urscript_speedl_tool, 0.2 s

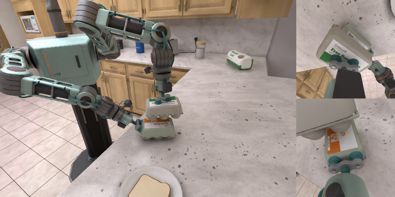R -61 462 572, 77 64 1, 2 0 -100, 40. L 44 343 589, 1 100 0, -90 1 -44, 0. Camera 517, -3 48 87, 100 6 0

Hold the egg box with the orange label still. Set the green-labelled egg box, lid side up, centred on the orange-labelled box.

speedl(in_tool([0.000, 0.000, 0.000, 0.00, 0.00, 0.00]), a=5) # right
rq_move(0) # right
speedl(in_tool([0.002, 0.107, 0.069, -0.02, -0.03, 0.07]), a=5) # left
rq_move(255) # left
